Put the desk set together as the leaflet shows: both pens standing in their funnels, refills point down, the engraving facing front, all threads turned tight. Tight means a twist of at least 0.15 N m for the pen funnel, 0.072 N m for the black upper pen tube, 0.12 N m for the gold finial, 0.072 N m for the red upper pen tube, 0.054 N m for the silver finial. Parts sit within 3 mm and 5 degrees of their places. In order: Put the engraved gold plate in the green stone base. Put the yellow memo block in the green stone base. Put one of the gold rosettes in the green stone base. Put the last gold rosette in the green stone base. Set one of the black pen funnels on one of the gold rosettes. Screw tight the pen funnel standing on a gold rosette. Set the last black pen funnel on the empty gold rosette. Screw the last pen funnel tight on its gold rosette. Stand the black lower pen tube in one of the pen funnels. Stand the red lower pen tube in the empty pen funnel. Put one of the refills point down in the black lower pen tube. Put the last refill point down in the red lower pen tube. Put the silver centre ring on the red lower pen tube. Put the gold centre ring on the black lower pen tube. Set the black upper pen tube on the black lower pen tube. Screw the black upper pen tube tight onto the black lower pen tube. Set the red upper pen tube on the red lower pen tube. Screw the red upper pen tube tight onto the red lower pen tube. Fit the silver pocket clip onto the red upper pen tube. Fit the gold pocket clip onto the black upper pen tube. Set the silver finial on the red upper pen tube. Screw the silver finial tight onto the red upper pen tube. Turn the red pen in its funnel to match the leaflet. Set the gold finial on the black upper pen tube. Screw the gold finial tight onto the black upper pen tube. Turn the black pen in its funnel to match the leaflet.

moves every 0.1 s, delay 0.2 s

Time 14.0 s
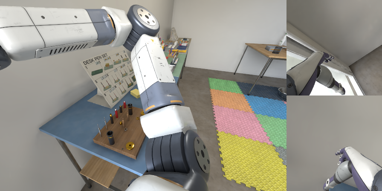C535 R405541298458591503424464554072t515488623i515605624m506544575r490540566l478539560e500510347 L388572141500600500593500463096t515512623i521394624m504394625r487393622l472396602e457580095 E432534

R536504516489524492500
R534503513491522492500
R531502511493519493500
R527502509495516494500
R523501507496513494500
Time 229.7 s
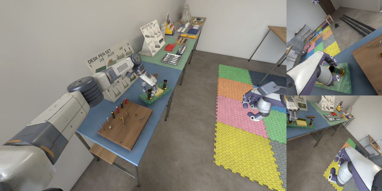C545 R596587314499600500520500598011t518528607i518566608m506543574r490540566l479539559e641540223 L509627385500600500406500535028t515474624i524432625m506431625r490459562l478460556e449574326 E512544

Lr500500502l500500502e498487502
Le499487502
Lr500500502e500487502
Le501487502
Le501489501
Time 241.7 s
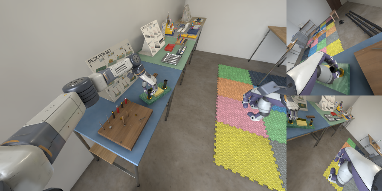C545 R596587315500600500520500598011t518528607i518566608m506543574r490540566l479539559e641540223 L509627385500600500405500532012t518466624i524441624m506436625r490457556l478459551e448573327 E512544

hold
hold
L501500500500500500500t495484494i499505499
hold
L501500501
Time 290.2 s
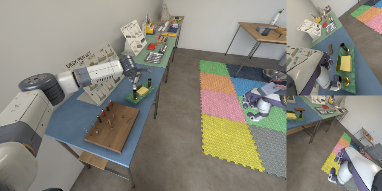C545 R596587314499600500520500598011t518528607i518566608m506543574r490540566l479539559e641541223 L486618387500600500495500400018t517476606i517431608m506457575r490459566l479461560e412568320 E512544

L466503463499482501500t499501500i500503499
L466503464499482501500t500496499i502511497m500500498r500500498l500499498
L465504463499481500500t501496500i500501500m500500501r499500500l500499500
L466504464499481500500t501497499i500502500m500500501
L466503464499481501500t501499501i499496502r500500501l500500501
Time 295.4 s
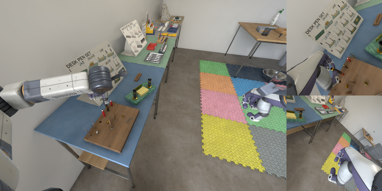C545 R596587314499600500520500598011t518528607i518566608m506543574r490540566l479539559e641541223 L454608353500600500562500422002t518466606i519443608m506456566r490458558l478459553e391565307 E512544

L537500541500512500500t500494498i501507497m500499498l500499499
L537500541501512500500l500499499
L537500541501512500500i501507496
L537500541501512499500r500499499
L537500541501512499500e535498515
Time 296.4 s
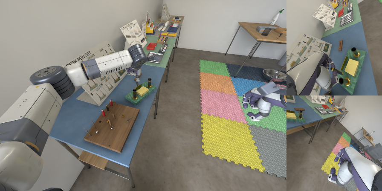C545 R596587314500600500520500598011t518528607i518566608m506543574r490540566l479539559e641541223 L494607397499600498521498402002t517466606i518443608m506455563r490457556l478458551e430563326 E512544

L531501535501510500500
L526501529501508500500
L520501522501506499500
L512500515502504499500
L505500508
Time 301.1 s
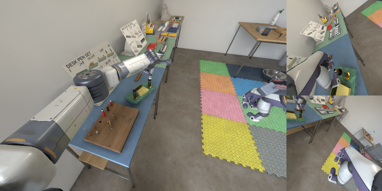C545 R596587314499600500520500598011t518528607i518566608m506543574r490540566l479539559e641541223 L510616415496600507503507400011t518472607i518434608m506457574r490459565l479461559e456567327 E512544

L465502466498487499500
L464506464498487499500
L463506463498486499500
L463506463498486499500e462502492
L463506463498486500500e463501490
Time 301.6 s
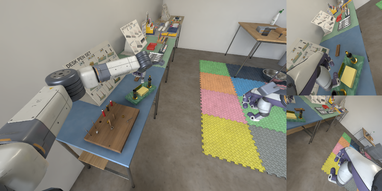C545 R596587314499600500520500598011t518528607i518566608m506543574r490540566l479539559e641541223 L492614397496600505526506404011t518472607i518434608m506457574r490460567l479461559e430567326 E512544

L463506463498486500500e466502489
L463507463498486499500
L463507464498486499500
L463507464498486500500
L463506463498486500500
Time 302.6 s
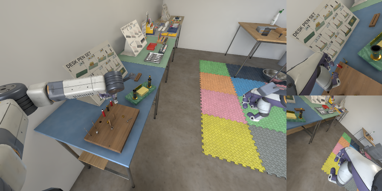C545 R596587314499600500520500598011t518528607i518566608m506543574r490540566l479539559e641541223 L453620357499600501570502429011t518472607i518434608m506457574r490460567l479461559e394570308 E512544

L481503481499493500500
L487502487499495500500
L494502493
L498501498
L500500500500500500500
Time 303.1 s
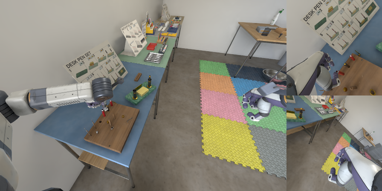C545 R596587314499600500520500598011t518528607i518566608m506543574r490540566l479539559e641541223 L444621348500600500578500437011t518472607i518434608m506457574r490460567l479461559e387570302 E512544

hold
L500500500
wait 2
L500507500
L500513499
L499516499
L499516500
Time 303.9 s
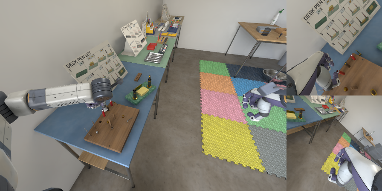C545 R596587314499600500520500598011t518528607i518566608m506543574r490540566l479539559e641541223 L444623348500600500578500437011t518472607i518434608m506457574r490460567l479461559e387571302 E512544

L500515500
L500512500
L500507500
hold
hold
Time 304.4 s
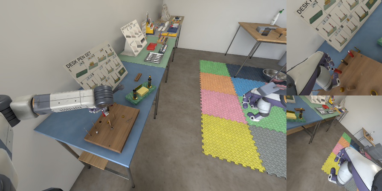C545 R596587314499600500520500598011t518528607i518566608m506543574r490540566l479539559e641541223 L444630348500600500578500437011t518472607i518434608m506457574r490460567l479461559e387573301 E512544

Lt499495500i500505500
hold
Li501505500
Li501505500
Li501505500
Lt500498500i500505500
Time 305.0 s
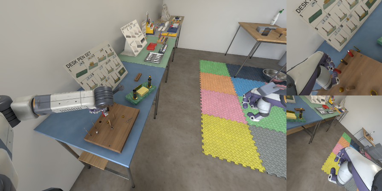C545 R596587314499600500520500598011t518528607i518566608m506543574r490540566l479539559e641541223 L444631348500600500578500437004t517467607i518439608m506457574r490460567l479461559e387574301 E512544

Lt501501499i500501499
Lt501498498i500502498m500500499r500499498l500500499
Lt501496496i501504496m500500497r500500497l500500497
Lt501495497i501505497
Lt500494498i501506498m500500497r500500497
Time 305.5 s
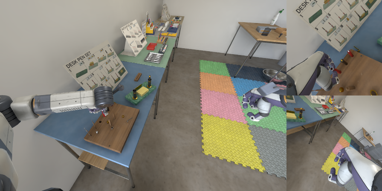C545 R596587314499600500520500598011t518528607i518566608m506543574r490540566l479539559e641541223 L444631348500600500578500437003t518467606i518443608m506457574r490460566l479461559e387574301 E512544

Lm500500497r500500497l501499498
Lm500500497l501499498
Li501506497m500500497r500500497l501499498
Lm500500497l500500498
L501498500m500500497r500500497l500500498
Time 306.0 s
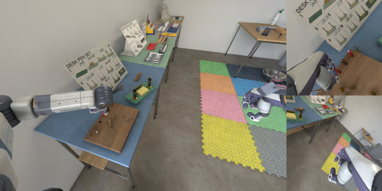C545 R596587314499600500520500598011t518528607i518566608m506543574r490540566l479539559e641541223 L444631348500600500578500438001t518466606i518443608m507457569r491460562l479460555e387574301 E512544

L501489500e500493502
L502480501m500500497r499499498l500500498e500489503
L510476508500502500500
L520477517500504500500
L529480526500506500500m500499499r500499499l500499499
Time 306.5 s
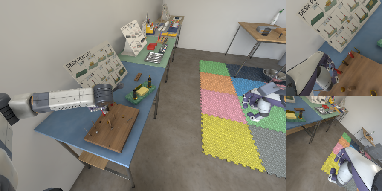C545 R596587315499600500520500598011t518528607i518566608m506543574r490540566l479539559e641541223 L445625348500600500578500437001t517466606i518443608m507457565r490460558l479460552e388571303 E512544

L535482531499508500500
L537482532500508500500
L536482531500508500500m500499499r500499499
L536483531500508500500e533489521
L536483531501508500500
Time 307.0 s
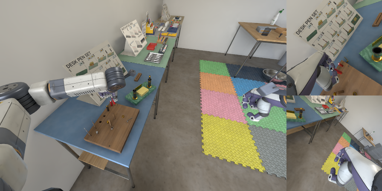C545 R596587314500600500520500598011t518528607i518566608m506543574r490540566l479539559e641541223 L461615363500600499569500428002t517466606i518443608m507456563r490459557l478459551e404569315 E512544

L535484530501509500500
L534485529500509500500
L529489526500508500500
L524493521501506500500
L515500513501504499500
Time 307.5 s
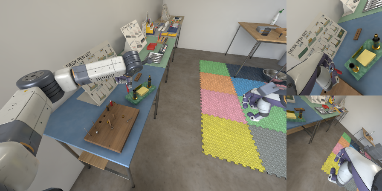C545 R596587314500600500520500598011t518528607i518566608m506543574r490540566l479539559e641541223 L480606380499600498557499418002t517466606i518443608m507455562r490458556l478459551e421564324 E512544

L508505507501503499500
L503505503
hold
L500501500
hold
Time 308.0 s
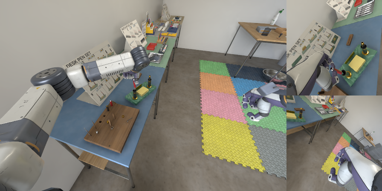C545 R596587314499600500520500598011t518528607i518566608m506543574r490540566l479539559e641541223 L486606385500600499552500415002t517466606i518443608m507455562r490458556l478459551e426564325 E512544

hold
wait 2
L499505501502500503500
L498510502505500506500
L499513501504500505500
L500512501
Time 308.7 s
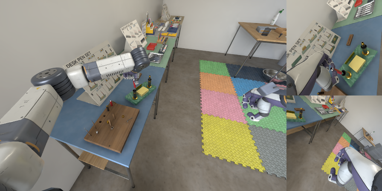C545 R596587314499600500520500598011t518528607i518566608m506543574r490540566l479539559e641541223 L486608385497600502552503415002t517466606i518443608m507455562r490458556l478459551e426565325 E512544

L500514500e501503500
L500517500
L499518500t500495498i502507496r500499499
L500516500
L500512500
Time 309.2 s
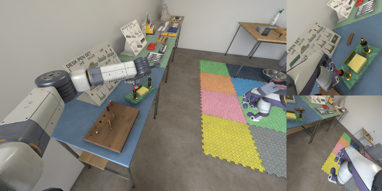C545 R596587314499600500520500598011t518528607i518566608m506543574r490540566l479539559e641541223 L485616386494600504552507415002t517466606i518443608m507455562r490458556l478459551e427568325 E512544

L500509500
L500505500
hold
hold
Lt501497498i500505497
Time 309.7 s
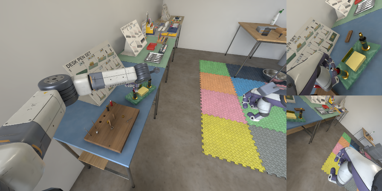C545 R596587314499600500520500598011t518528607i518566608m506543574r490540566l479539559e641541223 L485621386494600504552507415002t517466606i520444608m507455562r490457556l478459551e427570325 E512544

Lt500499499i500502499
Lt500501500i500499500
Lt500504501i501497500
Lt500506501i500495500
Lt500508500i499491499m500501505r500502504l500500503
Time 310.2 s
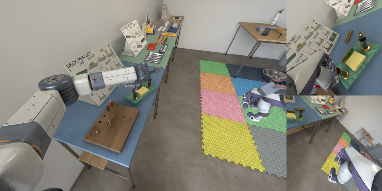C545 R596587314499600500520500598011t518528607i518566608m506543574r490540566l479539559e641541223 L485621386494600504552507415003t517466606i520442608m507455562r490457556l478459551e427570325 E512544

Lt500503500i498493500m500502507l500501503
Li498496500m500501508r500502507l501502506
Lm500500506l500501504
Lm500500505r500500504l500500503
Lr500500502l500500502
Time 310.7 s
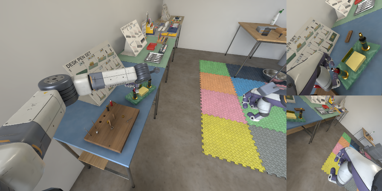C545 R596587314499600500520500598011t518528607i518566608m506543574r490540566l479539559e641541223 L485621386494600504552507415013t517473607i518434608m507457570r490459561l479460556e427570325 E512544

Lr500500502
Lr500500502
L500498500l500500501
L500489500
L500478498
L499472488500497500500l501501501
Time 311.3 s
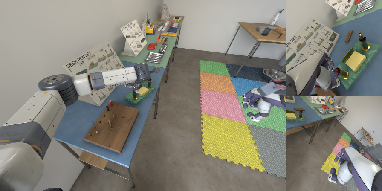C545 R596587314499600500520500598011t518528607i518566608m506543574r490540566l479539559e641541223 L485620386494600504552507415012t517472607i518434608m507457574r490459565l478460559e427569325 E512544

L497472477499494499500e493486500
L495474466499492498500e490486499
L492476458498490498500e487482498
L492477454498489498500e487471498
Re500499500 L491477454498488498500e490465497
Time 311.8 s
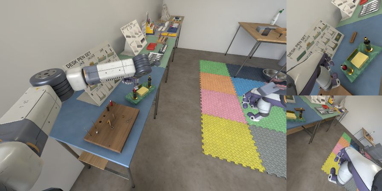C545 R596587314499600500520500598011t518528607i518566608m506543574r490540566l479539559e641541223 L484606374496600503560505420012t517472607i518434608m507457574r490459566l479461560e422562324 E512544

L492480456498489499500e493468497
L493482461498490499500e494468496
L494485468498492499500e495469495
L495489476498494499500e498477496
L497494486499496499500e498486497
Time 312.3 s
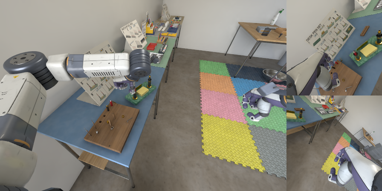C545 R596587314499600500520500598011t518528607i518566608m506543574r490540566l479539559e641541223 L480595352499600501574502433012t517472607i518434608m507457574r490459566l479461560e418545322 E512544

Le500494499
hold
hold
B500500501
B500500511
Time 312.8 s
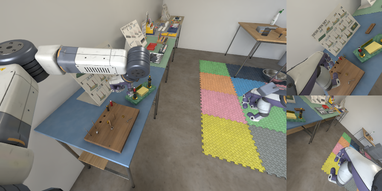C545 R596587314499600500520500598011t518528607i518566608m506543574r490540566l479539559e641541223 L479593347500600500577500436012t517472607i518434608m507457574r490459566l479461560e417542321 E512544

B500500528
B500500545
B500500553
B500500552
B500500541
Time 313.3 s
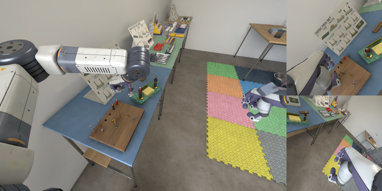C545 R596587314499600500520500598011t518528607i518566608m506543574r490540566l479539559e640541226 L479593347500600500577500436012t517472607i518434608m507457574r490459566l479461560e415542320 E512544

B500500523
hold
hold
hold
hold
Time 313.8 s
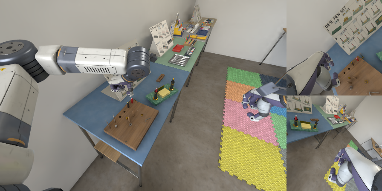C545 R596587314500600500520500598011t518528607i518566608m506543574r490540566l479539559e641541223 L479593347500600500577500436012t517472607i518434608m507457574r490459566l479461560e417542322 E512544

hold
L493507495501499499500t501499499i500501499e494498497
L485515488502497498500t501496499i500503499m500500499r500500499l500500499e486495493
L477521483503495498500t501500500i500501500m500500501r500500501l500499500e479488489
L472525479504494497500t500498499i500502499m499500500r499500500l500500499e480486487
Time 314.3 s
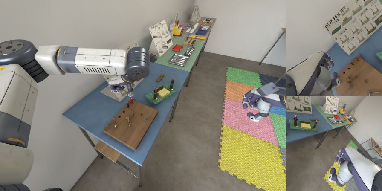C545 R596587314499600500520500598011t518528607i518566608m506543574r490540566l479539559e641541223 L477596345501600501578500437012t517472607i518434608m507457574r490459566l479461560e414541320 E512544

L469529477504494497500t500501500i500500501m500500501r500500501l500500501e479488486
L468530476504494497500e478499487
L472527478503494498500e479509490
L477522482502495498500
L482517487502496499500
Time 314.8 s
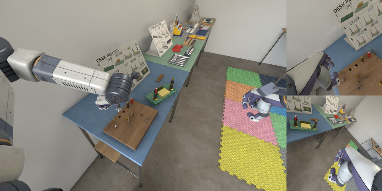C545 R596587314499600500520500598011t518528607i518566608m506543574r490540566l479539559e641541223 L464609335505600508584500445010t518471606i518436608m506457574r490460566l479461560e404537314 E512544

L488511491502497499500
L494506495
hold
hold
hold
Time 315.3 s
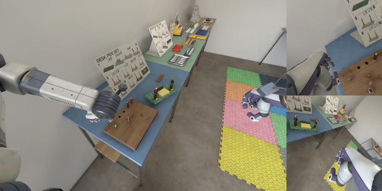C545 R596587314499600500520500598011t518528607i518566608m506543574r490540566l479539559e641541223 L455617328507599512587500451010t518471606i518436608m507457574r490460566l479461560e397542311 E512544

hold
L500506500
L500512499
L500516499
L500517500
L500519500
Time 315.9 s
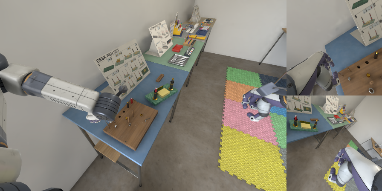C545 R596587314499600500520500598011t518528607i518566608m506543574r490540566l479539559e641541223 L455620328507599512587500451010t518471606i518436608m507457574r490460566l479461560e398545312 E512544

L500519500e507506505
L500516500e505505504
L500512500
L500507500
hold
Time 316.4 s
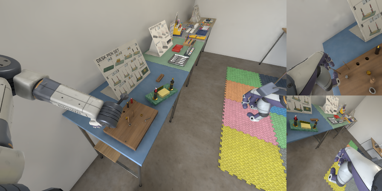C545 R596587314499600500520500598011t518528607i518566608m506543574r490540566l479539559e641541223 L455629328507599512587500450010t518471606i518436608m507457574r490460566l479461560e400548314 E512544

hold
Lt500495500i501506499
hold
hold
Li500505500
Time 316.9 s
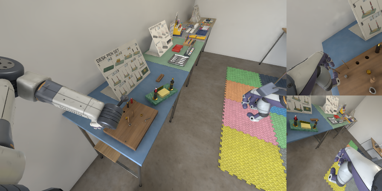C545 R596587314499600500520500598011t518528607i518566608m506543574r490540566l479539559e641541223 L455631328507599512587500451005t518468606i518440608m507457574r490460566l479461560e401549314 E512544

Lt500499500
Lt500498500i500504500
Lt500497500i501505500
Lt500496500
hold
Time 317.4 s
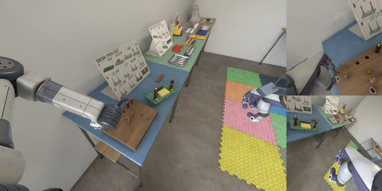C545 R596587314499600500520500598011t518528607i518566608m506543574r490540566l479539559e641541223 L455631328507599512587500451000t518465606i519446608m507457574r490460566l479461560e401549314 E512544

Lt500500499i500501499l500500499
Lt500498498i500503498m500500498r500500498l500500498
Lt500497498i500505497m500500497r500500497l501500497
Li501504497m500500497
Lt500495498i501505497m500500497r500500497l501499497
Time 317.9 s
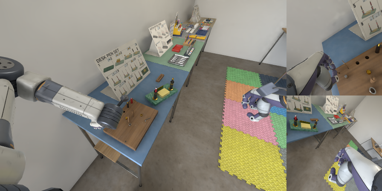C545 R596587314499600500520500598011t518528607i518566608m506543574r490540566l479539559e641541223 L455631328507599512587500451000t518464606i519447608m507457573r490460565l479461558e401549314 E512544

Lm500500497r500500497
Lm500500497l500500498
Lm500500497r499500497l500500498
R499500501t500501500i500499500 L500498500m500500497l500500498
R492500504502500503500t500503499i500497499m500500499r500500499l500500499 L500488499m500500497r500500497l500499498
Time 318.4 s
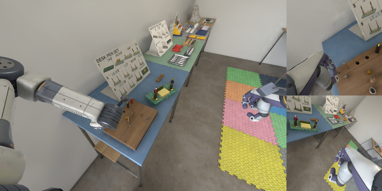C545 R596587314499600500520500598011t518528607i518566608m506543574r490540566l479539559e641541223 L455631328507599512587500451000t518464606i519447608m507457569r491460561l479460555e401549314 E512544

R483499508505500506500t500501500i500499500m500500501r500499500l500500501e500504507 L500478500501501500500
R474499512508500509500l500500501e500504510 L503476503503503497500i501506497m500500497r500499498l500499498
R469499515509500511500m500500501r500500501l500500501e499498512 L507480505505506494500
R465499517510500512500 L510484509507509491500i501504498m500499498r500499498
R462499518511500513500 L512487510508510488500t501496499i501503499r500499499l500499499
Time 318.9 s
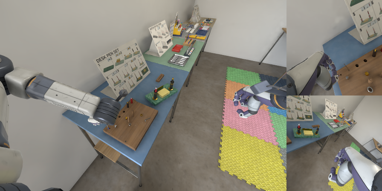C545 R585587320487599510520493598010t518530607i518565608m506543575r490540566l479539560e641540227 L457621329512598516584498447000t517461605i520451606m507457564r490459558l478459552e397545311 E512544

R460499519513500514500 L514488511508511486500t501495498i501504498m500499499r500499499e475508481
R460500519513500513500 L513488511507511486500r499499499e475512479
R460500519513500513500 L513489512507511486500r499499499
R461500519513500513500 L513489512506511485500
R461500519513500513500 L513489512505511485500t500497499i499502499m500499499r500499499l500500499
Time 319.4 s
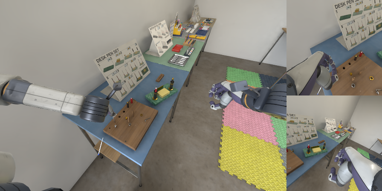C545 R563586331465588531524477594010t518529607i518565608m506543574r490540566l479539560e639540240 L465614336538589524571488430000t518461606i520451607m507455562r490458556l478458551e386548302 E512544

R461500519513500512500e489515537 L513489512504511485500t500498500i499501500m500500502r500500501l501500501
R460500520514500512500e487520539 L513489513503511484500t500499500i499500500m500501503r500500503l501501502
R460500520515501512500e485525540 L513489513502511484500t501499499m499501504r500501504l501501503
R460501519514501512500 L513489513502511484500i501501499m499501503
R460501519514500511500 L514490513501511484500m500500503l500501502
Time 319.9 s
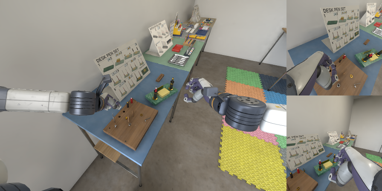C545 R541585342447568550531460587010t518529607i518565608m506543574r490540566l479539560e632549260 L473607342566573519550477417000t517461606i519449608m507456565r490458558l479459553e377551291 E512544

R461501520515500510500e475535536 L513490513499511484500m500500502r500500501
R462501519515500510500e470534534 L514489514498511484500i500501499
R467501516512500509500e473528527 L514489514497511484500
R473500513510500507500 L514490513497511484500
R481501510508501505500 L513491512496510486500
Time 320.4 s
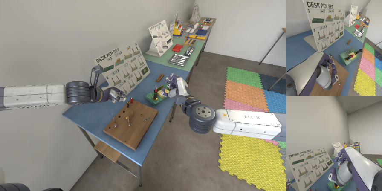C545 R520585352436543564539447575010t518529607i518565608m506543574r490540566l479539560e618566279 L482601349586551502523465409000t518461606i520449607m506456568r490458560l478460555e375552288 E512544

R487501506505500503500 L512491511496509488500
R493500504503500502500 L511492511496508489500
L510493511496507490500t500498500i500502500
R499500500 L510494510496507491500e505514509
L511493509495507490500i500502499e505526509
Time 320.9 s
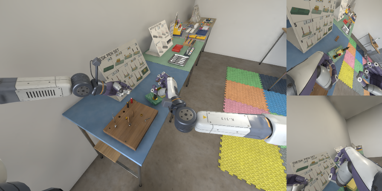C545 R513585356434534568543443570010t518529607i518565608m506543574r490540566l479539560e612573283 L488595354594530484499456410000t518461606i520449607m506456568r490458560l478460555e378549293 E512544

L512492510493509489500
L515490512492511488500
L517489513492511487500
L516490513491510488500
L513491511491509490500e520526515
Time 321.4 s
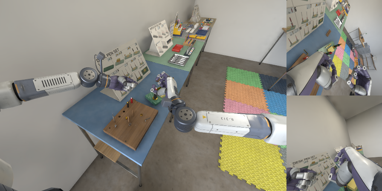C545 R513584356434534568543443570010t518529607i518565608m506543574r490540566l479539560e612572283 L496589360594508466475447419000t517461606i519450607m506456568r490458560l478460555e384563300 E512544

L511492508493508492500i500501499e518524512
L508495506495505494500e514516509
L505496504496503496500e509511505
L502499502e505505503
L501500500
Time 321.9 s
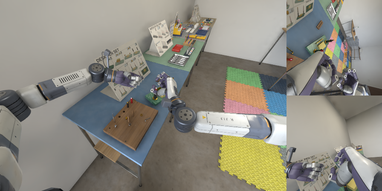C545 R513585356434534568543443570010t518529607i518565608m506543574r490540566l479539560e612573283 L501586363589491455458443429000t517461606i519449607m506456568r490458560l478460555e392573305 E512544

hold
L500500500
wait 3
E502504
E513524
E529553
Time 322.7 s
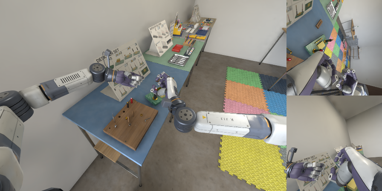C545 R513585356435534568543443570010t518529607i518565608m506543574r490540566l479539560e612573283 L501585364588490454457443430000t517461606i519449607m506456568r490458560l478460555e393574306 E512544

E544580
E549589
E542575
hold
hold
